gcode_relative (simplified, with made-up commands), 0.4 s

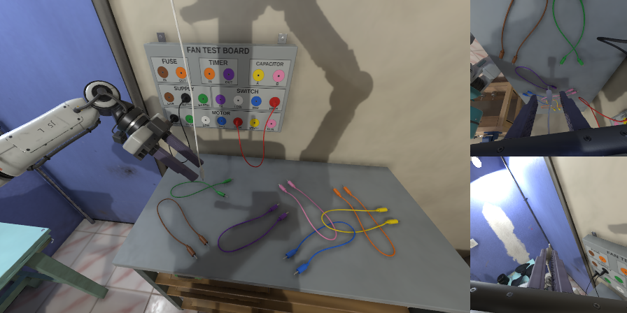R 525 116 602, 40 86 -30, 68 -50 -54, 11. L 494 109 174, -12 -69 -71, 99 -9 -8, 49. Base. Head 0 40. Camera 155 0 504, 77 0 -64, 0 -100 0

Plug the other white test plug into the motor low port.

T1 G91 G1 X0.0 Y0.0 Z0.0 A0.0 B0.0 C0.0 S0.0
T2 G91 G1 X-0.8 Y-5.7 Z-5.4 A0.0 B0.0 C0.0 S8.7
